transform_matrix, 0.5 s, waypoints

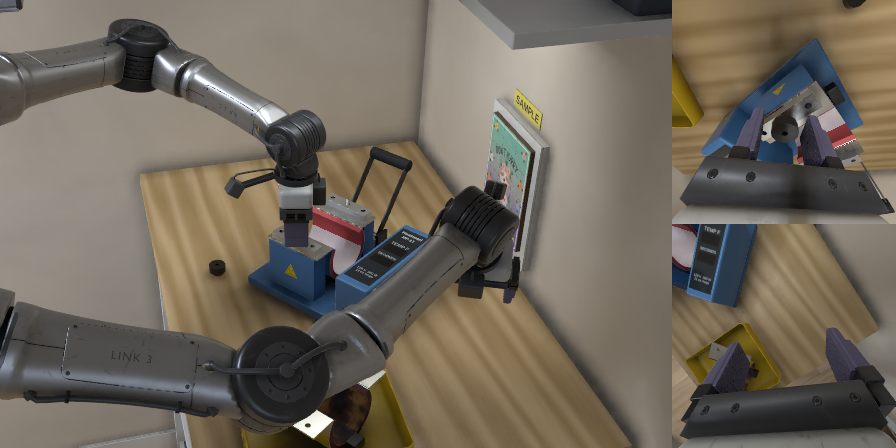R 715 -56 235, 20 44 -88, 91 -41 0, 94. L 536 254 145, 0 0 -100, 22 98 0, 46. Camera 275 -979 1003, 21 80 -56, 97 -25 2
right matrix: 0.362 0.912 0.195 0.715 0.799 -0.411 0.439 -0.056 0.480 -0.003 -0.877 0.235; gripper: 0.094
left matrix: -0.976 0.217 0.002 0.536 0.217 0.976 0.000 0.254 -0.002 0.001 -1.000 0.145; gripper: 0.046

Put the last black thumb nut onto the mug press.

right matrix: 0.361 0.912 0.196 0.715 0.799 -0.411 0.439 -0.056 0.480 -0.002 -0.877 0.235
left matrix: -1.000 0.012 0.003 0.524 0.012 1.000 0.001 0.265 -0.003 0.001 -1.000 0.184
